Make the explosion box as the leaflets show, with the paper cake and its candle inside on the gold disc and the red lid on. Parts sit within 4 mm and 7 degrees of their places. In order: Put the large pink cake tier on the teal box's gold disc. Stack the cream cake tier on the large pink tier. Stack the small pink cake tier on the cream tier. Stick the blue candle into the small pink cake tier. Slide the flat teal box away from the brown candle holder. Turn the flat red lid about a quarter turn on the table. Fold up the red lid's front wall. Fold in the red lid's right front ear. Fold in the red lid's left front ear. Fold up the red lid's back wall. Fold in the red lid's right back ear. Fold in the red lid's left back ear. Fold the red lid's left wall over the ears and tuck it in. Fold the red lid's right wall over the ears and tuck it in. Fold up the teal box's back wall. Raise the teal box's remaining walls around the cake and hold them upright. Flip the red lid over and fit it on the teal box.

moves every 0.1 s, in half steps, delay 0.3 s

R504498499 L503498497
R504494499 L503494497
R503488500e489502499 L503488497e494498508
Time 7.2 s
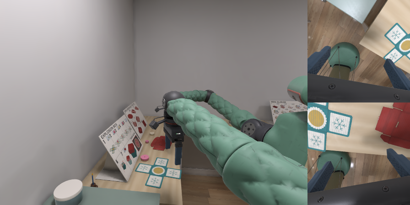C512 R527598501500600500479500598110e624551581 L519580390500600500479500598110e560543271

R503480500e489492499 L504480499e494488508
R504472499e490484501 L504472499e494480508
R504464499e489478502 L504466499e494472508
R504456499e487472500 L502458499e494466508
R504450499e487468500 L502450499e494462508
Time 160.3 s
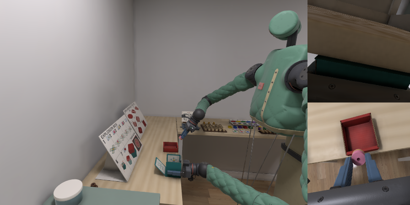C512 R554622523445583503507501600026e640571632 L522639456401500513487500401090e620605336

hold
hold
hold
L504496499
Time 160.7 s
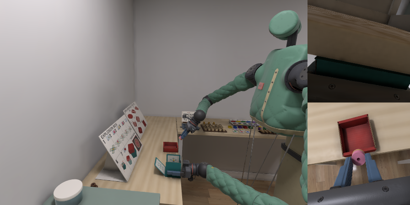C512 R554623524443582504507500600026e643571633 L521640456401500513487500401090e620605336

L504496499
hold
hold
R500478487499500496500
R494458471498500489500
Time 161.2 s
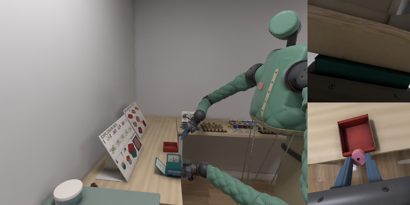C512 R555623524443582504507500600026e643571633 L522639456401500513487500401090e620605336

R483450443497500481500
R474454417499502477500e399518431
R469462403499502477500e389522413
R466466395499502477500e390524405
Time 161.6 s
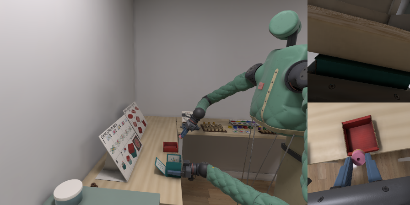C512 R553618520447585503507501600026e639571632 L522639456401500513487500401090e621605336

R467474397499502477500e399524400
R467476400497500479500e407520398
R468478398497500479500e414516397
R467482400497502479500e419512393
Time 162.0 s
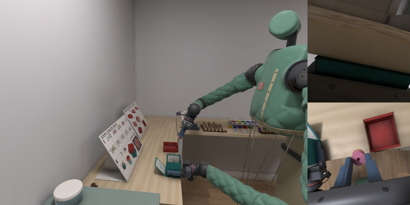C512 R546611501462592503509500600026e619575616 L522640456401500513487500401090e620605336

R467484397497502479500e425510388
R465488398497502479500e431508385
R467494397498502476500e435500387
R468500401498502476500e430472402
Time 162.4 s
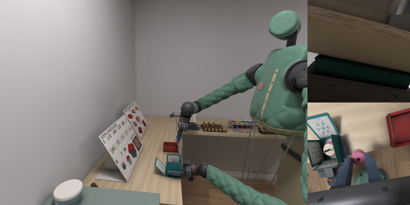C512 R539607480477597502510500600026e601579595 L522639456401500513487500401090e621605336

R477510424497500479500e446470428
R485518452497500484500e471490448
R496516477
hold
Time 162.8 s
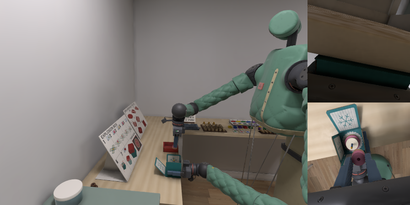C512 R532607459494600501511500599026e587577573 L522639455401500513487500401090e621605336

R503498503500500500500
R503498503
hold
hold
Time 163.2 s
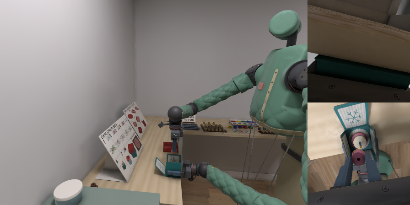C512 R530610454500600500511500599026e583576567 L522639456401500513487500401090e621605336

hold
R503496503
R502496506
hold
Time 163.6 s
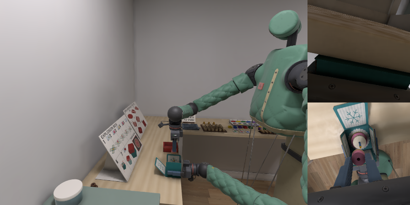C512 R530610454500600500511500599026e583576566 L522639455401500513487500401090e621605336

hold
hold
R507526505
R511550507
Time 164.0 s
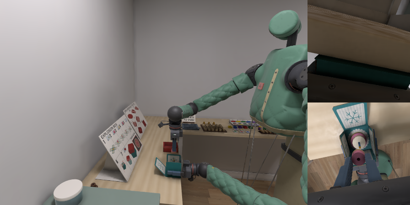C512 R530610454500600500511500599026e583576567 L522639455401500513487500401090e621605336

R511552507
R505534503
R501520502
R501510502
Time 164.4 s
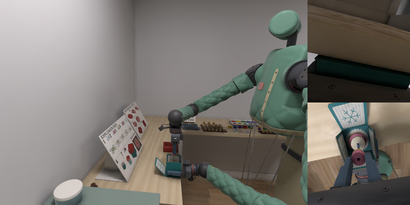C512 R531617455500600500511500599026e585579567 L522639455401500513487500401090e621605336

R503502500
hold
hold
hold
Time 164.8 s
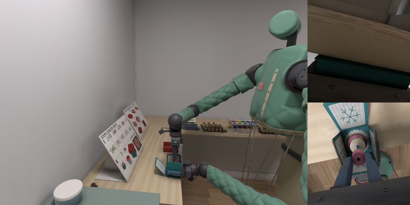C512 R531621455500600500511500599026e587581567 L522639455401500513487500401090e621605336

R503498503
R503502503
R501506502
R503506500
R503506500
R503506500
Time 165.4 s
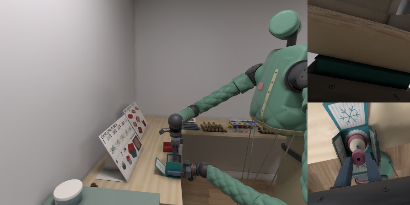C512 R532621455500600500511500599026e587581567 L522639455401500513487500401090e621605336

R501508502
R501508502
R501510502
R503508500
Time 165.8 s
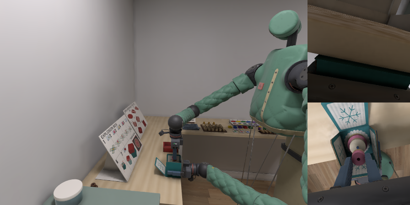C512 R532623455500600500511500599026e588582567 L522639455401500513487500401090e621605336

R503508500
R500508500
R500510500
R500510500
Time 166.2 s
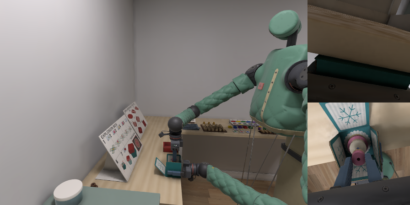C512 R531626455500600500511500599026e588583567 L522639455401500513487500401090e621605336

R501508502
R501508502e496498495
R503508500
R502508499
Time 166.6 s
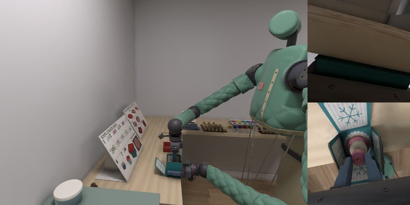C512 R531628454500600500511500599026e589584566 L522639455401500513487500401090e621605336

R503510500
R501510502
R501510502
R501508502
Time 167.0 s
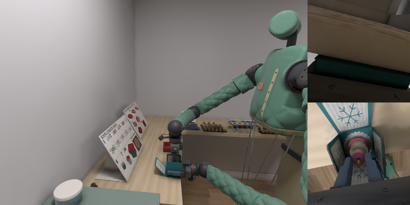C512 R531631454500600500511500599026e589584566 L522639455401500513487500401090e621605336

R501508502
R501506502
R503504500
hold
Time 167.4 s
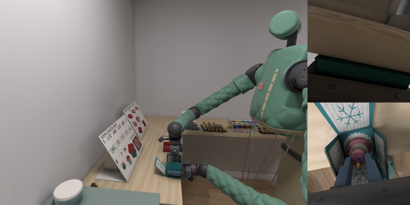C512 R531633454500600500511500599026e589585566 L522639455401500513487500401090e621605336

R504500502
hold
hold
hold
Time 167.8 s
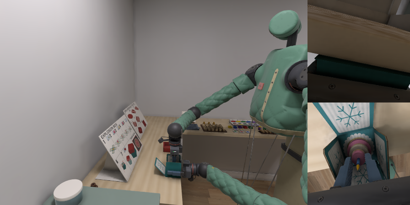C512 R531635454500600500511500599026e590585566 L522639455401500513487500401090e621605336

R503498503500500500512
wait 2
R503498500
R503490500
R503476500
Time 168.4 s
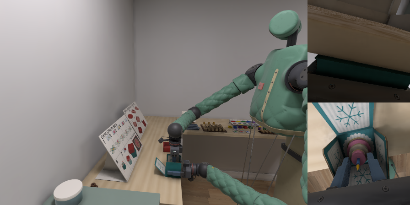C512 R531635454500600500511500599038e590585566 L522639455401500513487500401090e621605336

R501450502
R501422502
R508414522500500503500e483468520
R521422553500500506500e500470552
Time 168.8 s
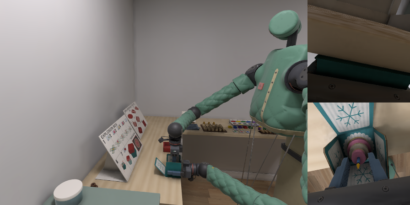C512 R531633454500600500511500599038e589585566 L522639455401500513487500401090e621605336

R533448585500500513500e522478584
R537470605503500521500
R538490612503498529500
R538500609503498531500
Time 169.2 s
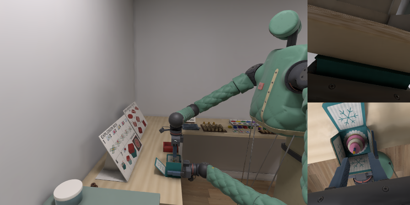C512 R532618458498600500511500599038e588579571 L522639455401500513487500401090e621605336

R538506609502498533500
R537506608502498533500e581480610
R537508608505498533500e584474607
R537510608505498533500e591476601
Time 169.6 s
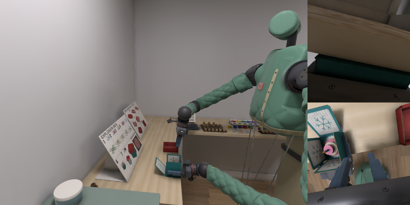C512 R539615477482598501510501599038e599577594 L522639456401500513487500401090e621605335

R538514609503498531500e603476599
R540518608503498529500e608472592
R535522596504498523500e595472574
R528528573502500514500e571478552
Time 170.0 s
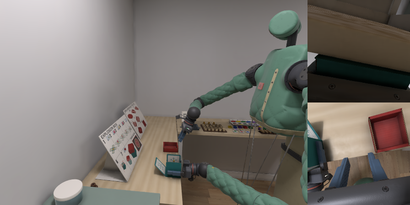C512 R547617502457590503509501600038e617573617 L522639455401500513487500401090e621605335

R518524543
hold
hold
hold
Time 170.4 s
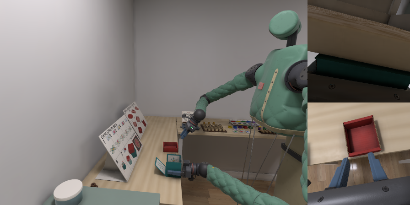C512 R554622522443582504507500600038e637567633 L522639456401500513487500401090e621605335

hold
hold
hold
R505498496
